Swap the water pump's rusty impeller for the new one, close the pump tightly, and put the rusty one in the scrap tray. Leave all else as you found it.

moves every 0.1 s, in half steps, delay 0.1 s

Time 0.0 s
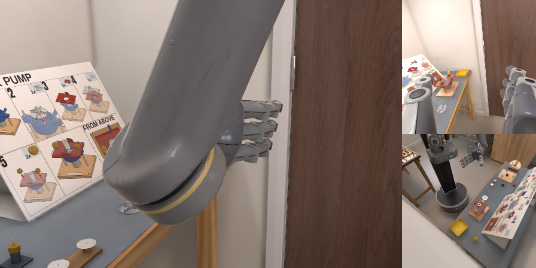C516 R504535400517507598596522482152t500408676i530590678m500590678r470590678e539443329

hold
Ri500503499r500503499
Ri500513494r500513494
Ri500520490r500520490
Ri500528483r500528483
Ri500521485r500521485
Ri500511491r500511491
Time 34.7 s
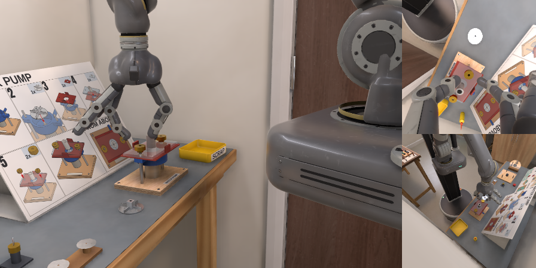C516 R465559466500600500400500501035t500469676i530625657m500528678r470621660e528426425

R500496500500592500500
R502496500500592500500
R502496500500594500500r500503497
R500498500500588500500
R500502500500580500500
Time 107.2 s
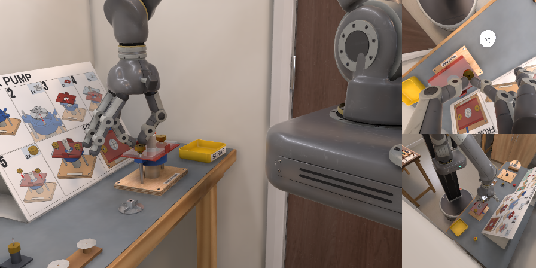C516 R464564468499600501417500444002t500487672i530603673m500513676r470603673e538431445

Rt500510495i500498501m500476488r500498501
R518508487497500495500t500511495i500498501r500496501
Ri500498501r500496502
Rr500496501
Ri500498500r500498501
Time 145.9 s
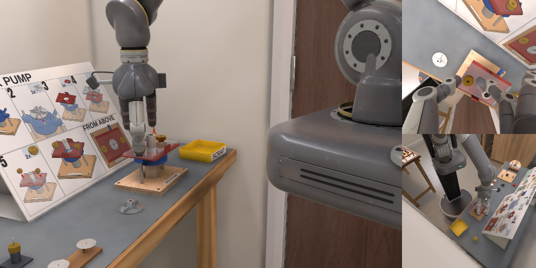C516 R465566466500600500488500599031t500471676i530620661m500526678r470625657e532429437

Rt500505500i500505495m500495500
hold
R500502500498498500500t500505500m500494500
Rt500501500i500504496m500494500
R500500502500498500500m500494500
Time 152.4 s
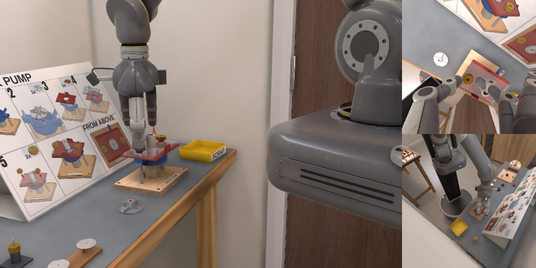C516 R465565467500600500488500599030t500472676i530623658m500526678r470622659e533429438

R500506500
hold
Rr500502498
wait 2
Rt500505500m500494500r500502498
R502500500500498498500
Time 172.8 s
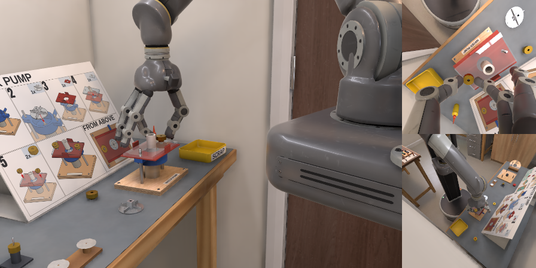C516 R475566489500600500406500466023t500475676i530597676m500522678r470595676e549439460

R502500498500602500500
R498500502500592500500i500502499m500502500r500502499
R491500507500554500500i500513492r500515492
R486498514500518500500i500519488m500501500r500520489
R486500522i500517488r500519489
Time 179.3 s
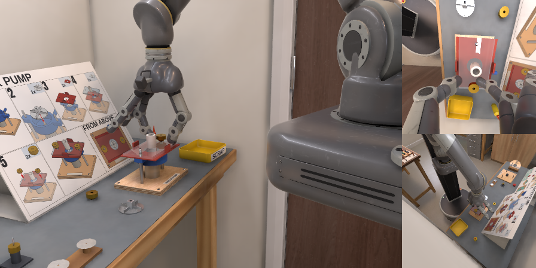C516 R474566484500600500408500538029t500472676i530623659m500525678r470625657e544434453

R468502525m500501500
R500502524
R518498527
R521500536
R508500538t500504499
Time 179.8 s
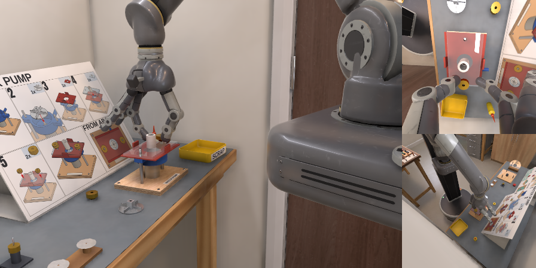C516 R472566489500600499408500539034t500468677i530623659m500525678r470625657e542437455

R496500538t500507498
R491500535t500509498
R498500526t500510498
R539500498t500510498
R573500471t500507498
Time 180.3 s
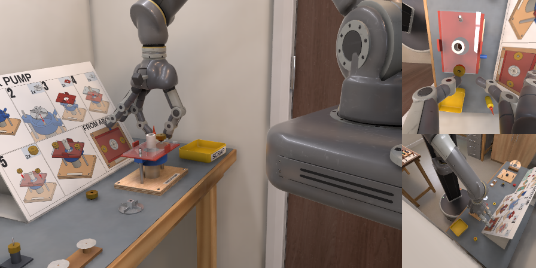C516 R475567496500600499408500538028t500474676i530623659m500526678r470625657e545438458

R551496470t500500499
R503498478t500497501
R474502484t500496501e491506505
R471502479e489506504
R481500469
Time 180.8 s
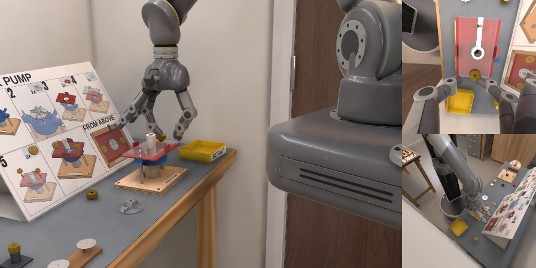C516 R478566490499600500408499539031t500473675i530623659m500528678r470625657e547435455

R489500464
R495500465m500495499
R494500475
R470500495m500495499
R449500516m500499500
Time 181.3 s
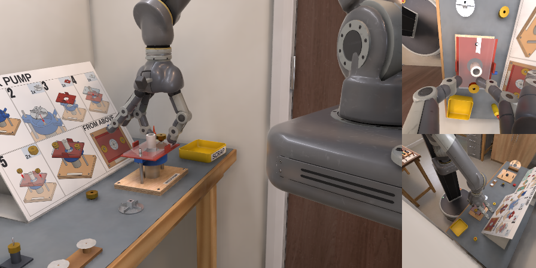C516 R474566483500600500408500538028t500473676i530623659m500525678r470625657e544434453

R467500527
R500500524m500501500
R518498527
R519500535
R508500538
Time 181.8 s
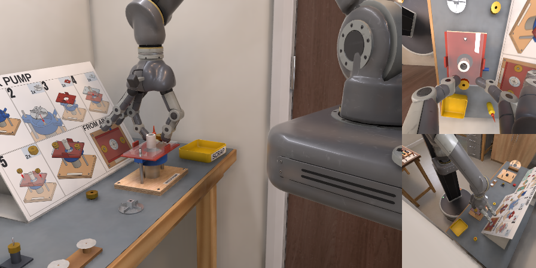C516 R473566490500600499408500539034t500467677i530623659m500525678r470625657e543437456

R496500538t500506499
R491500535t500508498
R498500526t500510498
R537500498t500509498
R573498471t500507499
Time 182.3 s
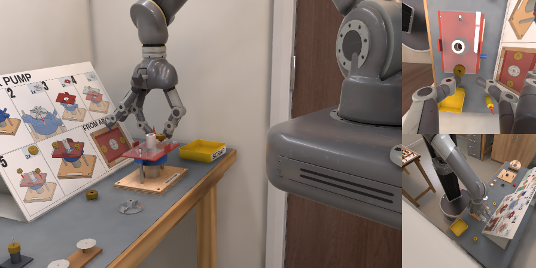C516 R473566497500600499407500538029t500473676i530623659m500525678r470625657e543439459

R551496470t500499500
R503498478
R474502484t500496501
R471502477
R481500469e492502501
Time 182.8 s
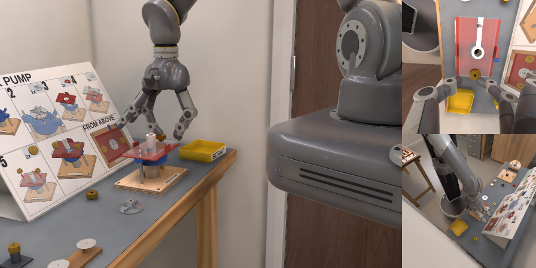C516 R478566490499600500408499539031t500473676i530623659m500528678r470625657e546435454

R489500464
R497500467
R494500473m500494499
R468500495m500494499
R447500516m500498500
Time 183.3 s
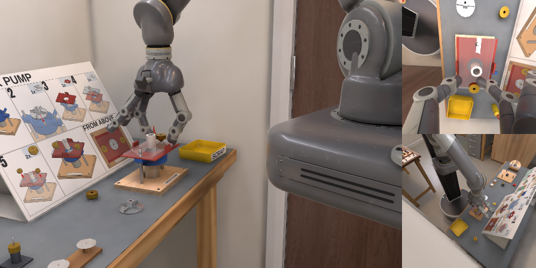C516 R476566483500600500408500538030t500472676i530623659m500526678r470625657e546433452

R461502516
R487500506m500501500
hold
hold
R505500509
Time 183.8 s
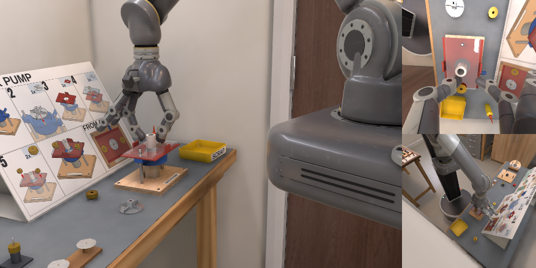C516 R469566486500600500408500538029t500472676i530623659m500525678r470625657e541437455

R513500518
R520500527
R519500535
R508500540t500504499
R496500538t500507498
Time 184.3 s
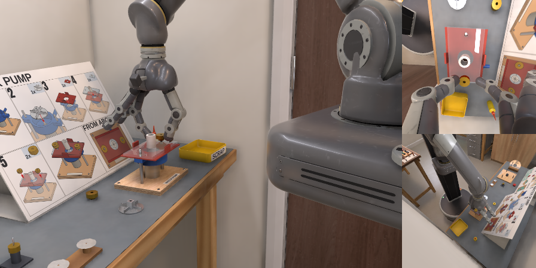C516 R473566491500600499408500539035t500467677i530623659m500525678r470625657e543437456

R491500533t500508498
R498500526t500510497
R537500498t500509498
R573500473t500507498
R551498470t500500501
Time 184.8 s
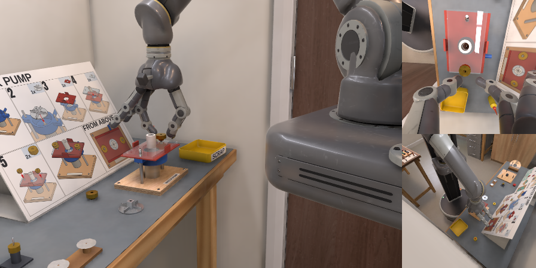C516 R478566495500600499408500538027t500475675i530623659m500525678r470625657e545438458

R503498478t500497501
R474502484
R471500479
R479500466m500501500
R487500464m500498500e497498495
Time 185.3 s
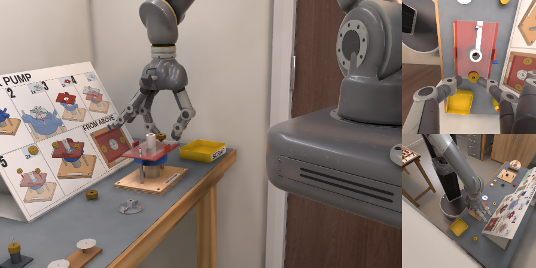C516 R478566490499600500408499539032t500473676i530623659m500529679r470625657e547434454

R495500467m500496499
R494500475m500494499
R468500495m500495499
R447500516m500498500
R468500525m500501500
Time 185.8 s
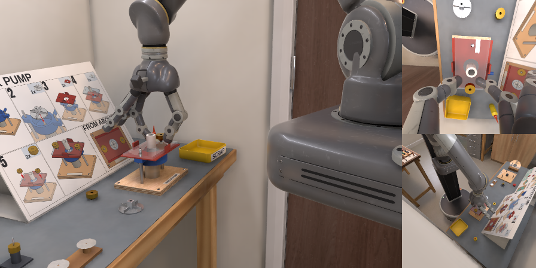C516 R471566485500600500408500538028t500473676i530623659m500524678r470625657e542436454

R500500524m500501500
R518498527
R521500536
R508500540
R496500536t500506499
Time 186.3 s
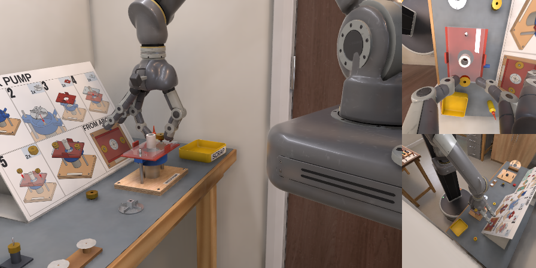C516 R473566491500600499408500539034t500467677i530623659m500525678r470625657e543437456

R491500533t500508498
R499502522t500508498
R537500496t500507498
R573500471
R551496470t500499500
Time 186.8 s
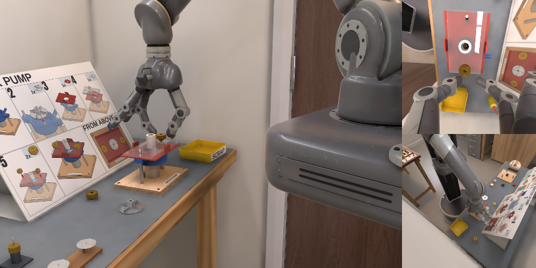C516 R480566494500600500408500538027t500475675i530623659m500525678r470625657e548436456

R503498480
R474502484t500497501
R471502481
R474500484498512500500
R479500495498528500500
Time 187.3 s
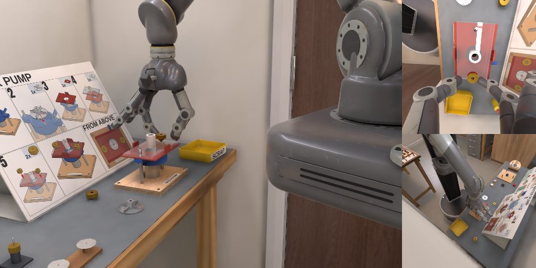C516 R477566489500600500408500539032t500473676i530623659m500528678r470625657e546435454

R488500502500554500500e484502496
R496500501500580500500e485496490
R500500500500592500500
R500500500500592500500
R500498500500584500500
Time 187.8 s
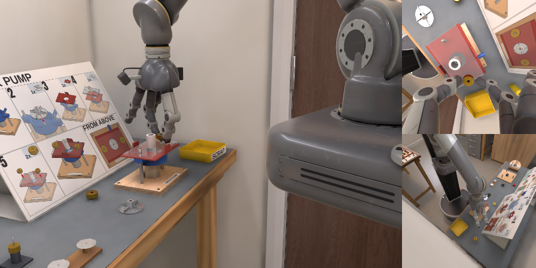C516 R475566489500600499452500588030t500472676i530623659m500526678r470625657e542434452

R500498500500572500500
R500500500500542500500
hold
hold
hold
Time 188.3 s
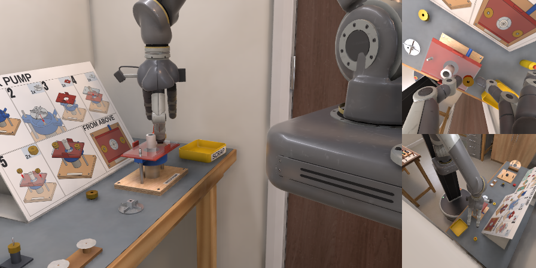C516 R475566489500600499493500600030t500472676i530623659m500526678r470625657e538433448

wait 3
Rt500505500i500502498m500495500
hold
R502500500500498500500t500505500m500495500
Rt500499500m500495500
Rt500499500m500495500
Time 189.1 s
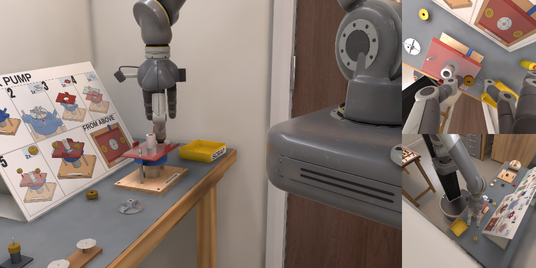C516 R475566489500600499492500600022t500476676i530622659m500521678r470625657e538433448

R500500502t500503499i500502498m500496499r500499501
R500498500500498500500t500509497i500499501m500491496r500494505
R500496500t500514496i500495504m500486494r500493506
R500494500t500513496i500492506m500485494r500492506
R500494500500496500500i500491507m500484494r500492506
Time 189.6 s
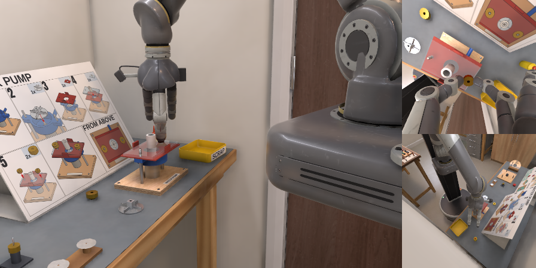C516 R475565490500600500491500600018t500477676i530619662m500519678r470619661e539433448

R500496500500482500500i500492506r500492506
R500498500500464500500i500492505r500492505
R500500500500432500500m500483493r500492505e517508519
R500500500500406500500i500495503r500492505
R500500500500396500500i500493504r500492505
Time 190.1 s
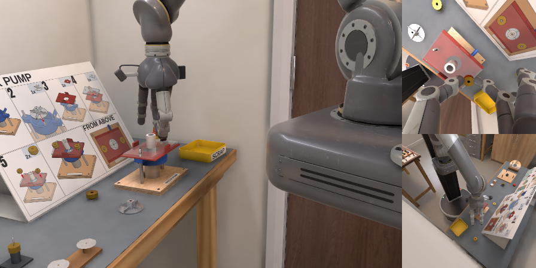C516 R475565489500600499461500592018t500477676i530607670m500519678r470608669e541433450

R498500500500394500500i500493504r500492505
R498500500500394500500r500493504
R500500500500394500500e524512526
R500500500500394500500i500498501r500498501
R500500500500396502500
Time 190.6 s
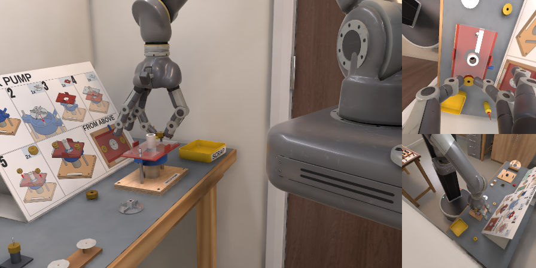C516 R475565489500600500400500506018t500477676i530600675m500519678r470597676e548437457

R500500498500396502500
R502500498500402500500
R500500500500438500500
hold
hold
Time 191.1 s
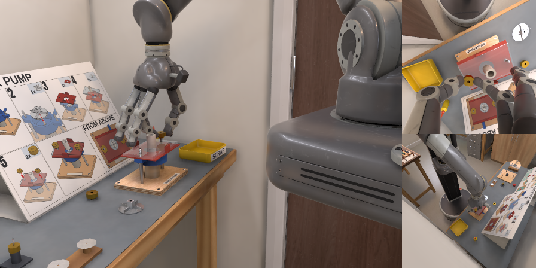C516 R475565489500600499424499435018t500477676i530599675m500519678r470597676e551439461

hold
hold
hold
hold
R500498500
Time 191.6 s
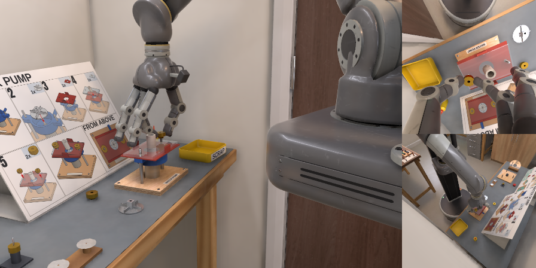C516 R475565489500600499425499434018t500477676i530599675m500519678r470597676e551439461

R500496500
R500492500
R502486502
R503478507500498500500
R503470517e512496498
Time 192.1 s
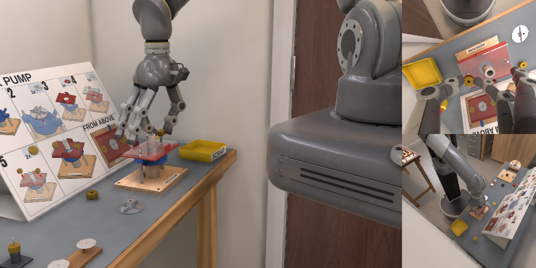C516 R475563489500600499425499434018t500477676i530599675m500519678r470597676e552439460

R504466537500496500500e514502504
R507466560500494500500e511508510
R511474585500492500500e508520524
R513486599500490500500e505532535
R515508601500490500500e498542540
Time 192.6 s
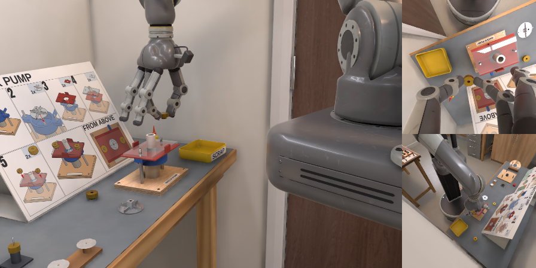C516 R477554502499600499428499431018t500477676i530599675m500519678r470597676e555440462

R514532593500490498500e493550543
R510558577502490498500e489558545
R507580560502492500500
R505594545502492500500
R503598535502492500500
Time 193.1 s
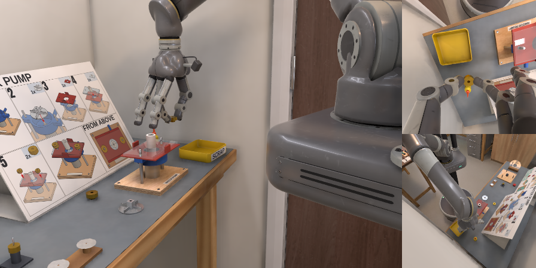C516 R480566525500600498435499424018t500477676i530599675m500519678r470597676e553455475

R502586527502492500500
R501568518504494503500
R500544510
R501524504
R500510500
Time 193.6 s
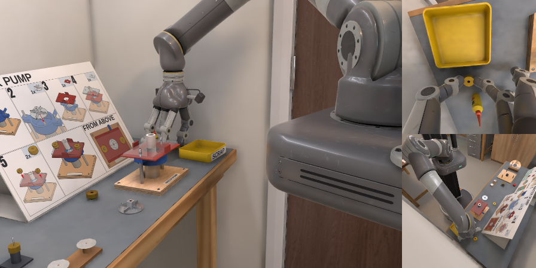C516 R481587533500600499439499421018t500477676i530599675m500519678r470597676e550469482

R500506498
hold
hold
R500502500t500506498i500499500m500491497
Rt500499500i500501500m500499500
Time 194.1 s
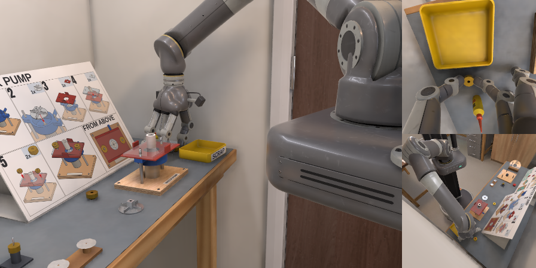C516 R481588533499600500439500421018t500478676i530598675m500519678r470597676e550469482

Rt500498500i500501500m500501500
R500502500498502500500t500497500m500502500
R500500500498500500500t500496500i500499500m500504500
R500496500500498500500t500491500i500507496m500509500r500508496
R500490500t500481500i500513492m500518499r500516491
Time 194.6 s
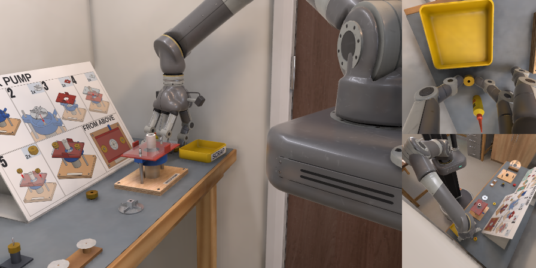C516 R481588533500600499439499421025t500474675i530599675m500523678r470597676e550469482

R500484500t500476500i500515490m500522500r500516490
R499476496500508500500t500474500i500513491m500525500r500512492
R499466492500520500500t500474500i500513490m500525500e505478491
R496450485500540500500t500482500i500510492r500507495e504466484
R495440477498560500500t500490500i500507494r500505496e500454474
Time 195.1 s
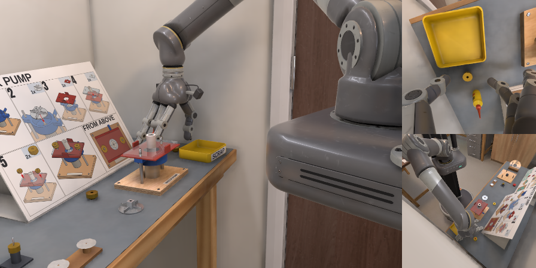C516 R481581531499600500431500428091t500442676i530620661m500556678r470615665e551465481

R493428469498578500500r500506495e496442463
R493420465500590498500r500507494e495438457
R493418465500594498500e493438452
R494424463498594500500
R492440462498596500500
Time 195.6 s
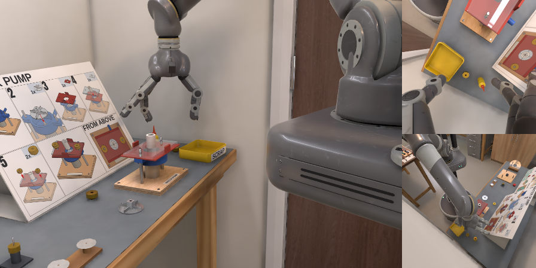C516 R479558522500600500400500508102t500436676i530624657m500562678r470624657e550446467

R492456460498596500500
R492476460498594500500
R492490460498594500500
R492496458498594500500
R492498458500594500500e487478468
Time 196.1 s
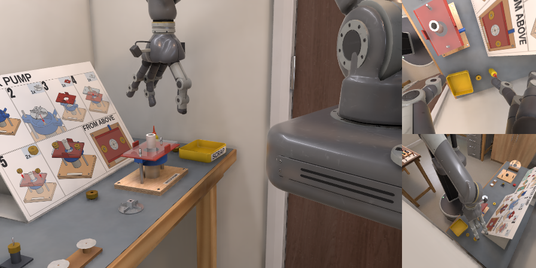C516 R477552512500600500439500579103t500436676i530624657m500562678r470625657e546438458

R493500456500594500500
R493502456498594500500
R492502458498596500500
R492504458500596500500
R495504457500594500500
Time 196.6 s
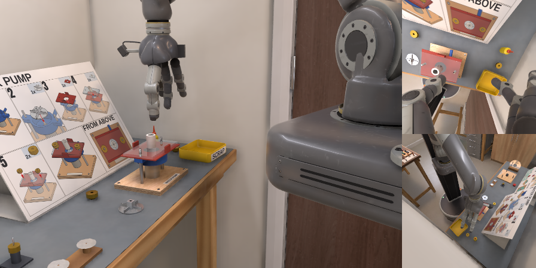C516 R474553499500600500535500594103t500436676i530624657m500562678r470625657e540431446

R493506456500594500500
R493506456500594500500e486488472
R492506458500594500500
R492506458498594500500
R493506456498594500500
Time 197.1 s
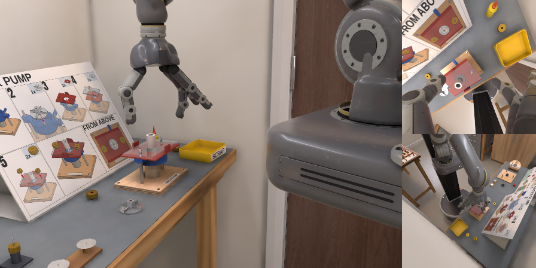C516 R473554488499600500592501538103t500436676i530624657m500562678r470625657e536428439

R492508458500588498500
R494510463500578498500
R494512473500560500500
R497514483500540500500
R499512492500520500500
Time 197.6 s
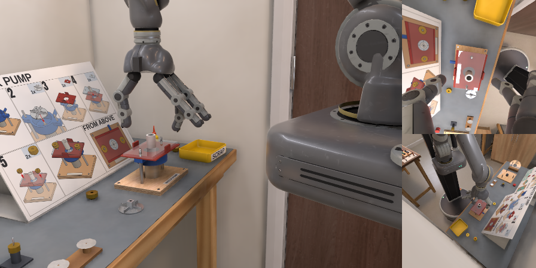C516 R471557478500600500595500468103t500436676i530624657m500562678r470625657e532426431

R499508496500506500500
R500504500
R502502500500500500500
hold
hold
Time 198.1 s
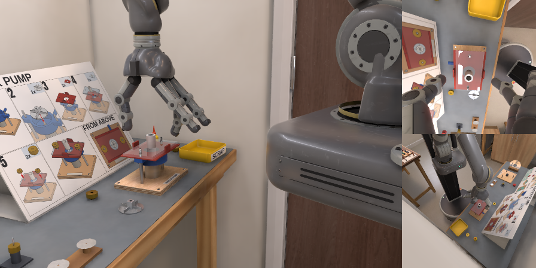C516 R471559478500600500592500462103t500436676i530624657m500562678r470625657e530427430

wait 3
R500504500
R498512500
R498520500
R500526500
R500526500
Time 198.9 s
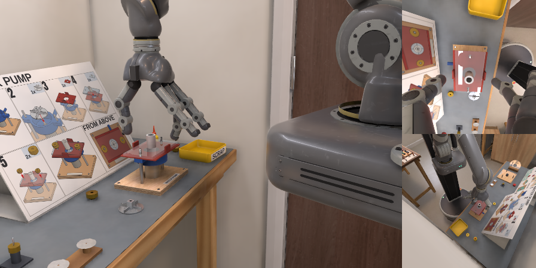C516 R470562478500600500593500462103t500436676i530624657m500562678r470625657e529428431

R500522500e494510513
R500520500e496508512
R500518500e495508507
R500512500e495504503
R500506500e496502501
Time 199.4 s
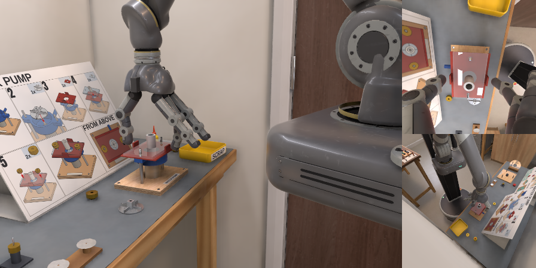C516 R470568478500600500592500462103t500436676i530624657m500562678r470625657e527430434

Re498500502
R500502500
hold
hold
Rt500505500m500495500
Rt500506500
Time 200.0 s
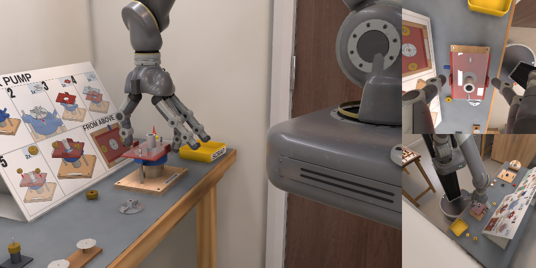C516 R471568478500600500592500462101t500436676i530624657m500561678r470625657e527430434

Rt500505500m500495500
Rm500495500
Rm500495500
Rt500502500m500495500
Rt500503500m500495500
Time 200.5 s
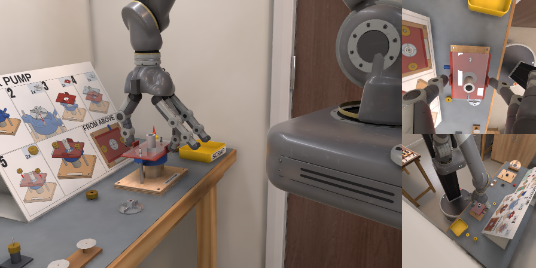C516 R471568478500600500592500462090t500441676i530624657m500554678r470625657e527430434

Rt500503500m500499500
Rt500503500
Rt500501500i500499500m500495500
Rt500506500i500495504m500487499r500497503
Rt500511499i500493506m500480498r500492506
Ri500492506m500480498r500491508
R498496500t500513499i500492506m500479498r500492506
R500490500i500492506r500492506
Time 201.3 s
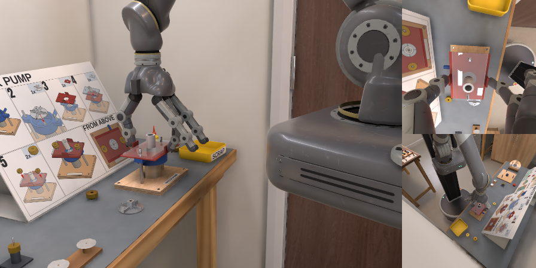C516 R471568478500600500592500462084t500444676i530616664m500552678r470617664e527430434

R500484500i500492505r500492506
R500478500i500492505r500492505
R500474500i500492505r500493504
R500472500i500492505
R500472500i500492504r500495503
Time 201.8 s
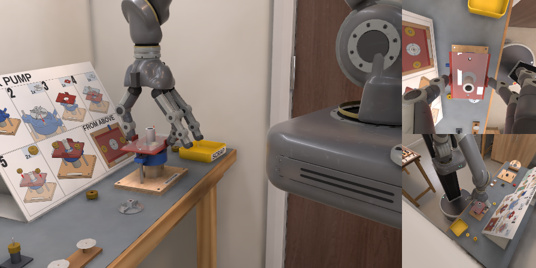C516 R471563478500600500592500462084t500444676i530605671m500551678r470605672e529428432

R500476500i500493504r500494503
R500482500i500494503
R500490500
Rr500497501
R500498500r500497501
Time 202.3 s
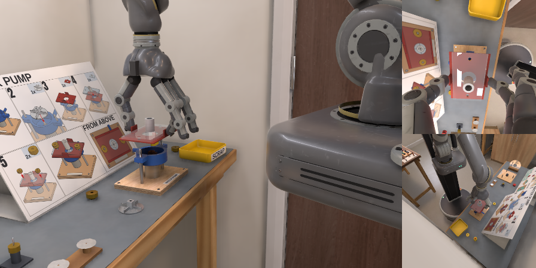C516 R471558478500600500592500462084t500444676i530596676m500551678r470599675e531427430

hold
hold
hold
hold
hold
R494498489502500498500
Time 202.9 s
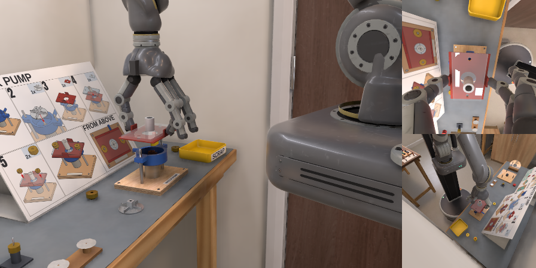C516 R470558478500600500592500462084t500444676i530595676m500551678r470596676e531427430

R484496473
R470490449
R459488427
R449490409
R443496400e484500471
